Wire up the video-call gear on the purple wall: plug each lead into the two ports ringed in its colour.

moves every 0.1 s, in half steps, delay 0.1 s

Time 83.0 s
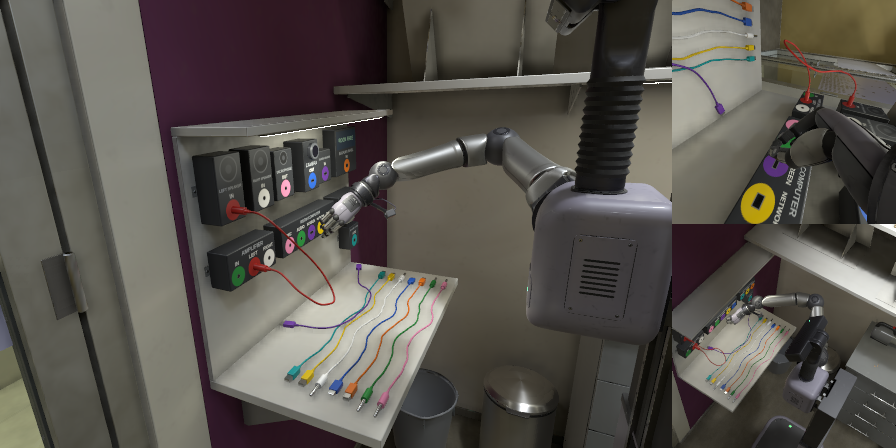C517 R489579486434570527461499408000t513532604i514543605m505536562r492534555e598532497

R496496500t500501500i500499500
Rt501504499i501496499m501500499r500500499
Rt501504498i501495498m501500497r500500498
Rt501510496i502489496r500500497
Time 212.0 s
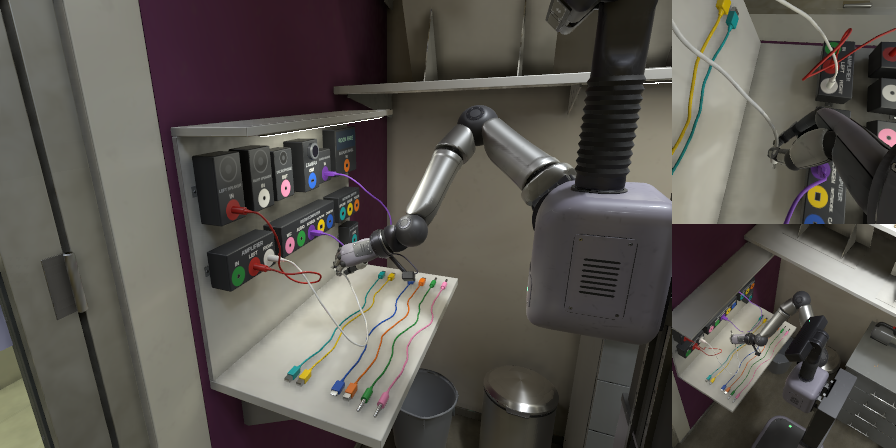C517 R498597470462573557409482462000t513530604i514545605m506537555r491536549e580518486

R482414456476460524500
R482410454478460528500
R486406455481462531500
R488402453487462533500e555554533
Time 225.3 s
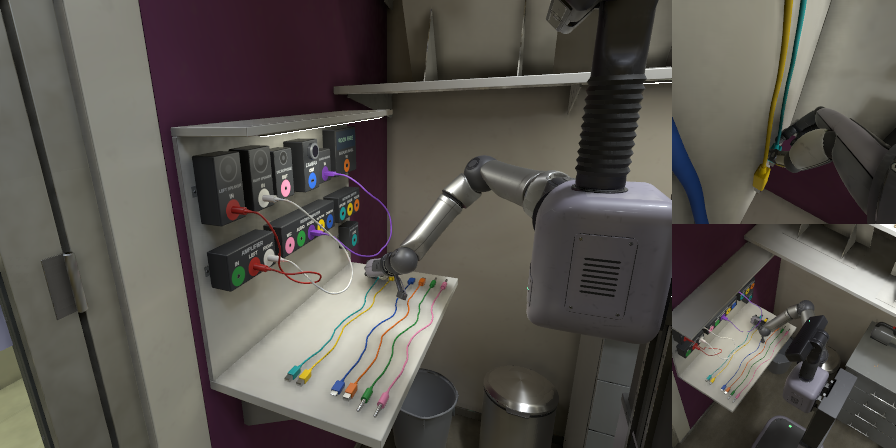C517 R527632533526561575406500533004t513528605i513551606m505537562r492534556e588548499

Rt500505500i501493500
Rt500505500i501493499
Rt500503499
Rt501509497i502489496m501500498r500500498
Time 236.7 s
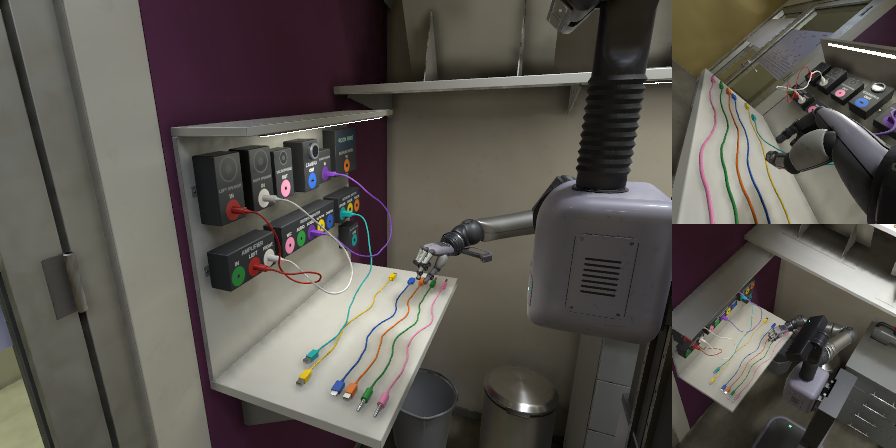C517 R549611482450579465431439460008t512525605i513553606m506536562r492534556e651569481

R461532414465506461500
R455528414467510459500
R449524415469514459500
R443520419469518461500
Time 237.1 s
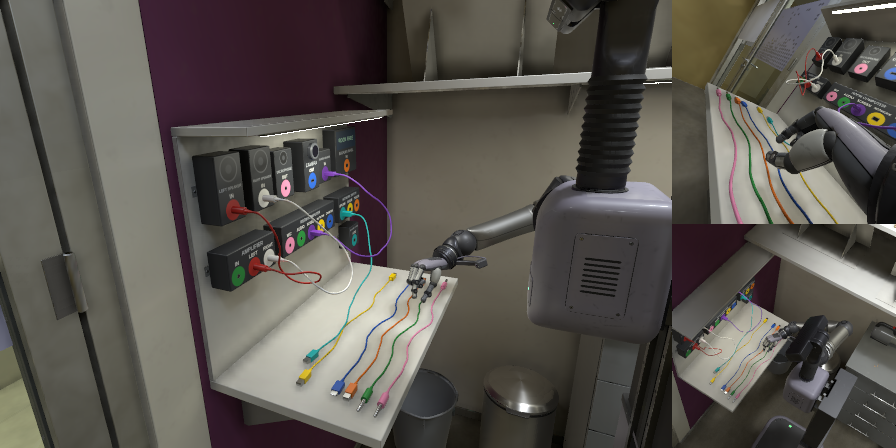C517 R544616469465580452418449473008t512525605i513553606m506536562r492534556e644565487

R436516424471522463500
R432512430473524466500
R429512440475528466500
R424512447477530466500
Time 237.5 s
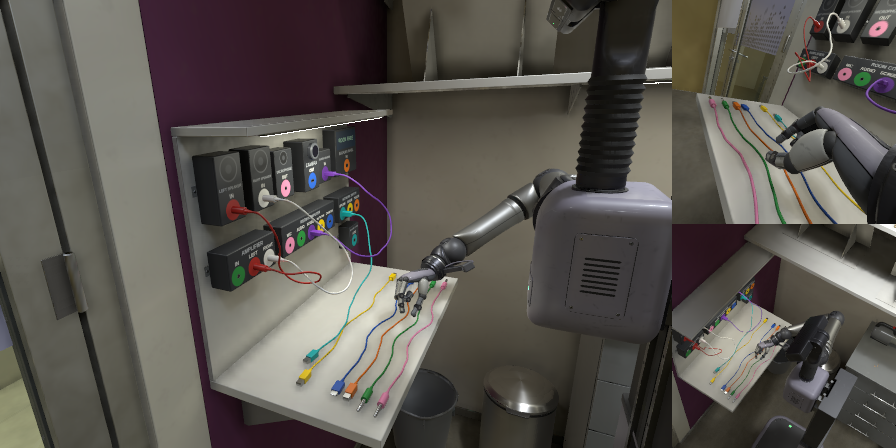C517 R534618457475578442408462490008t512525605i513553606m506536562r492534556e631557496

R419510457476532470500
R413506464474534472500t500497500i500504500
R406502476474536476500
R399498487474538476500t500497500
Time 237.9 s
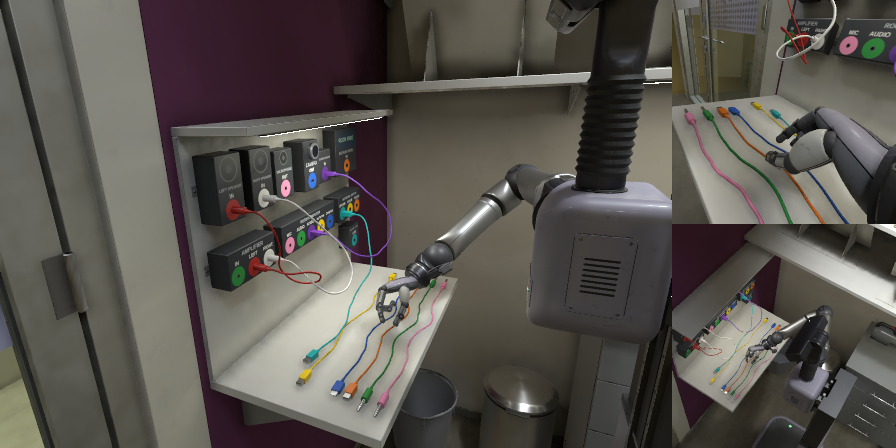C517 R522620451477574437403478509010t512524605i513555606m506537562r492534556e615555500

R392496499474542478500
R385496506476542480500
R381500510475542484500
R379506510479538486500
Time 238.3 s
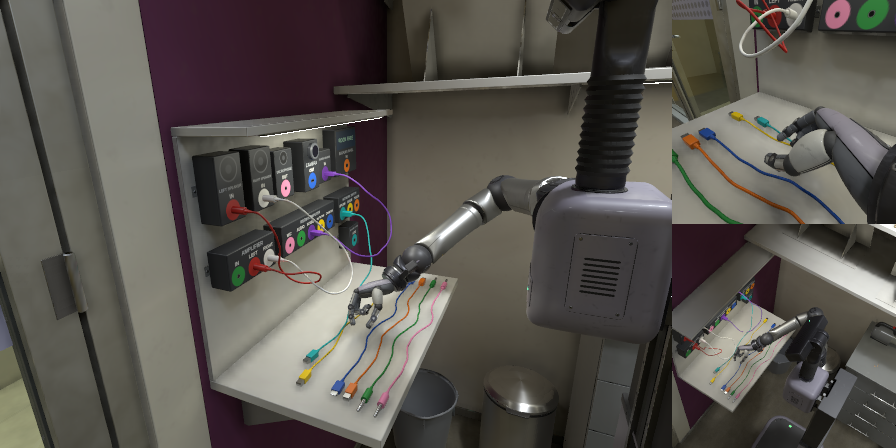C517 R506620450472569433405493531013t512522605i513557606m506537562r492534556e604561500

R388518498485528491500
R403528486
R435524482
hold
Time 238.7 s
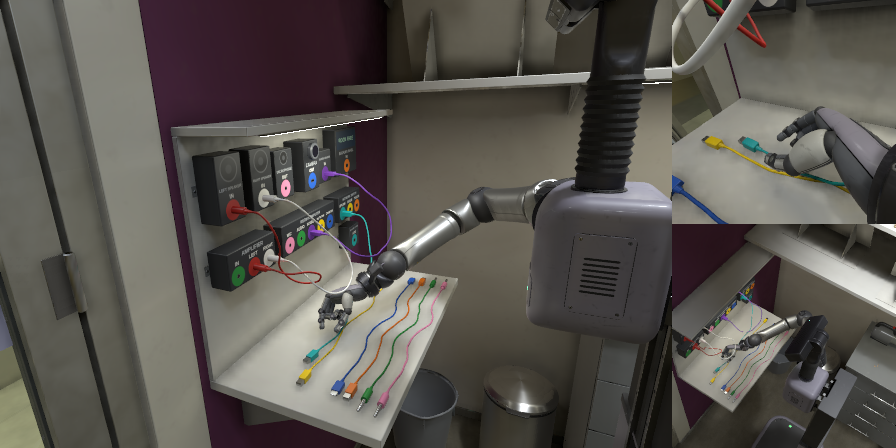C517 R489623450466565431410501545013t512522605i513557606m506537562r492534556e590568498

R487506493
hold
hold
hold
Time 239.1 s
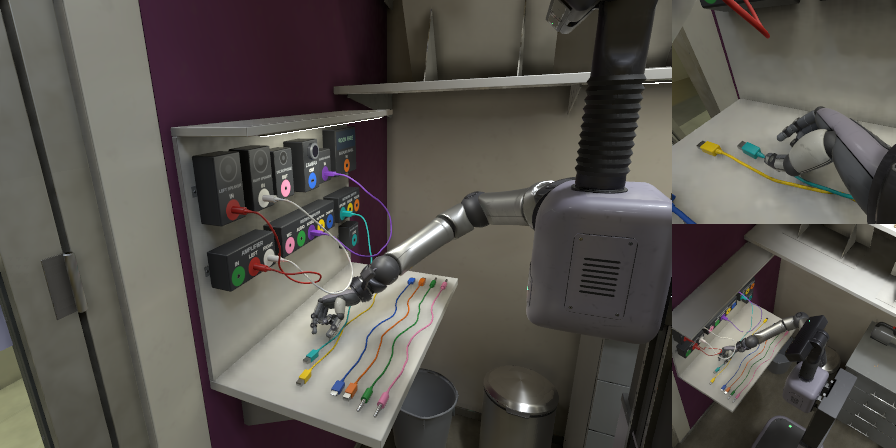C517 R486624449466564432411501545013t512522605i513557606m506537562r492534556e586570496

R494514475502510500500t500502500i500498500
R490528457504520500500t501506499i501494499r500500499
R490538455504524500500t500503500i500497500r500500499
R491538467502520502500i500498499
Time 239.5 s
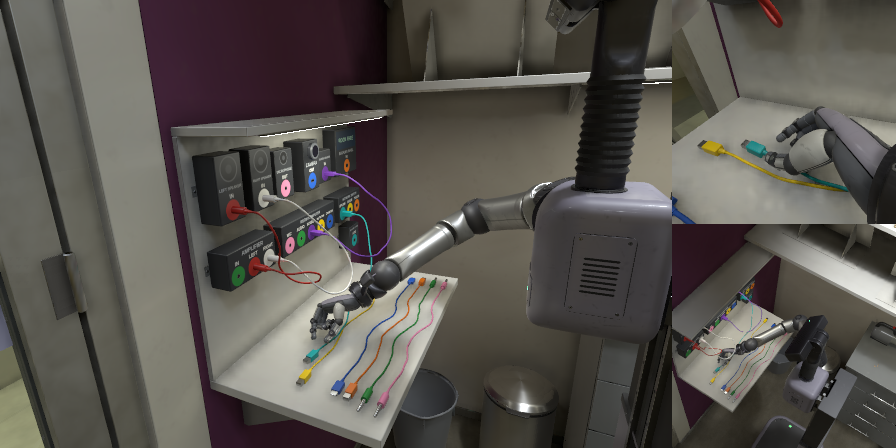C517 R485627445463565434413500550008t513525604i513554605m506537562r492534555e586574495

Rt500498500i500501500
R497516492t500496500i500504500r500500501
Rt500494500i499506500
hold
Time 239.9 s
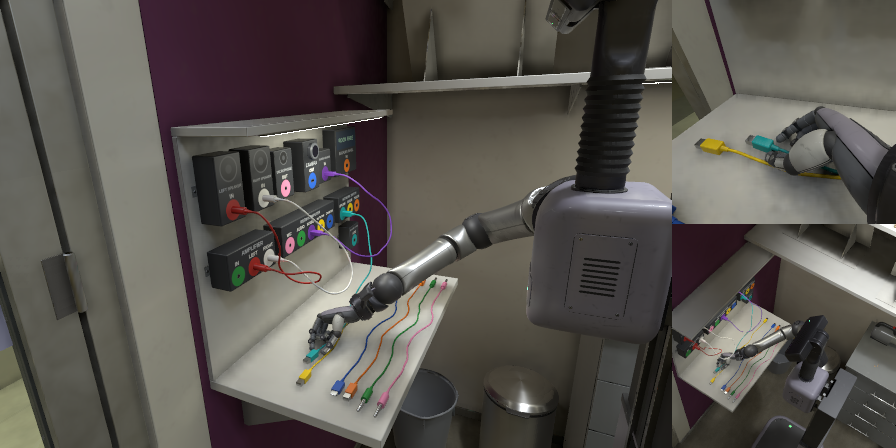C517 R484631443458565437417500555011t513523604i513555605m506537562r492534555e586583491

hold
Rt500498500i500501500
hold
hold
R497498492
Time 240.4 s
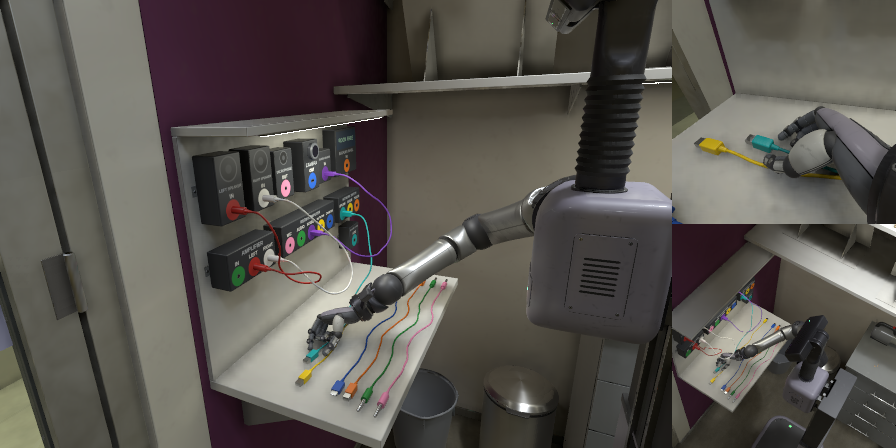C517 R484631443458565437417499555016t513519604i513559605m506537562r492534556e586583491

R491498485t500499500
R488498479
R486500477
R489502483
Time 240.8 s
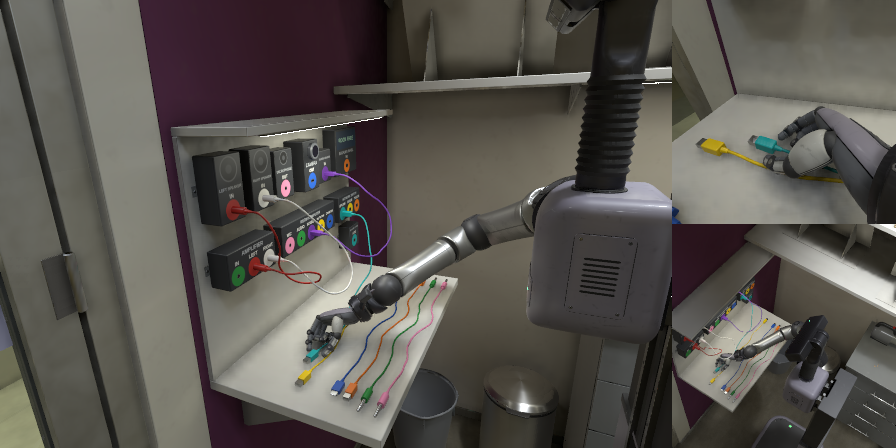C517 R483631441458565437417499555017t513519604i513559605m506537562r492534556e585584490

R495504490
hold
hold
R500502498t499500500
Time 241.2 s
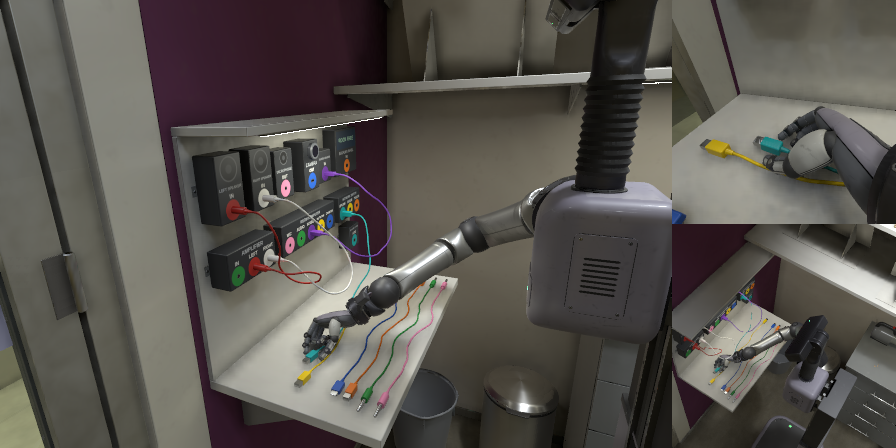C517 R482631439458565437417499555017t513519604i513559605m506537562r492534556e583585489

Rt499504500i500496500
hold
Rt499504500i500496500
Rt499504500i500496500
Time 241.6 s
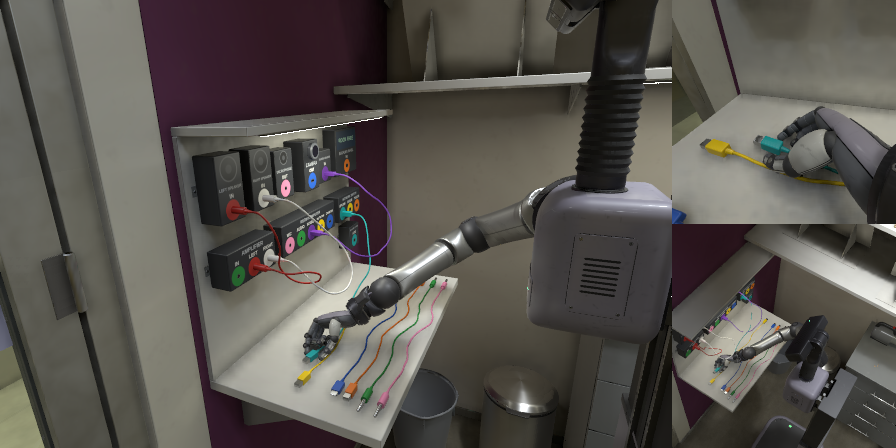C517 R482631439458565437417499555014t514521604i513557605m506537562r492534556e583585489

Rt499504500i500496500
Rt499504500i500495500
Rt499504500i500495500
Rt499504500i500495500
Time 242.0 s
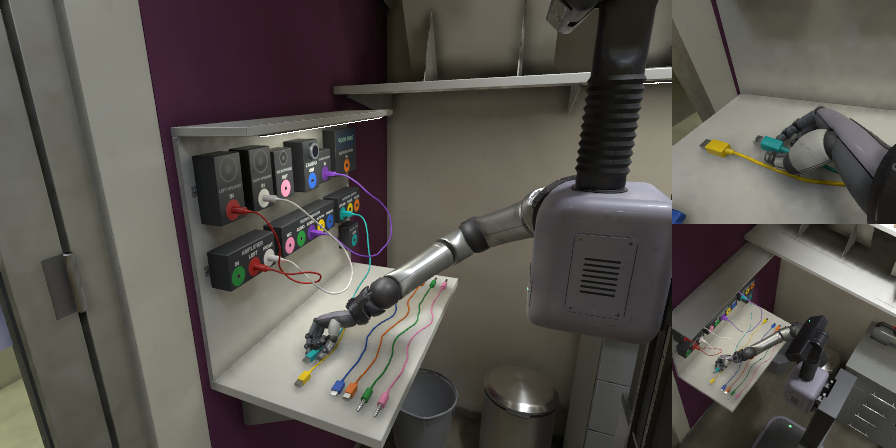C517 R482631439458565437417499555008t514524605i513553605m506537562r492534556e583585489

Rt499505500i501494500
Rt499503499i500496499
Rt500509498i502490497m500500499r500500498
Rt500514496i502486495m500500497
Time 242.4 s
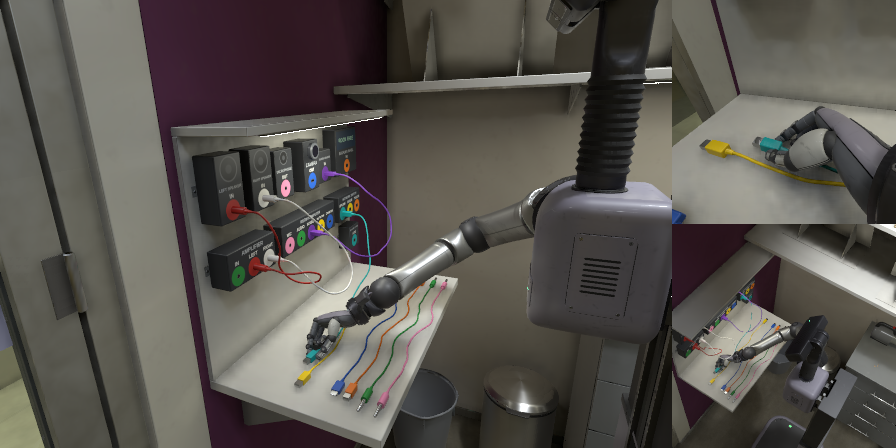C517 R482631439457565437417499555005t514526605i513551606m506537562r492534556e583585489

R500498498i502486495r500500497
R500490498m500500497
R498476498m500500497r500500498
R498462498t500510497i502490497r500500498
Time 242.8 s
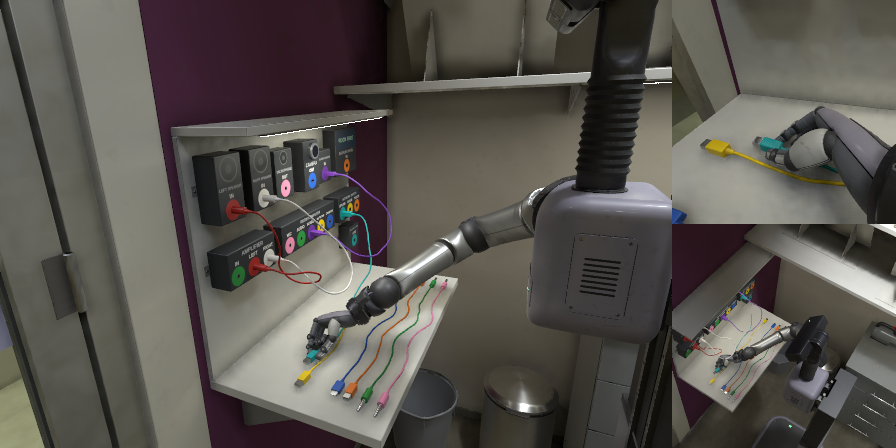C517 R482631439458565437417500555004t513527605i513550606m506537559r492534553e583585489

R500460498t500507498i501493498m500500497r500500498
Rr500500498
Rr500501498
hold
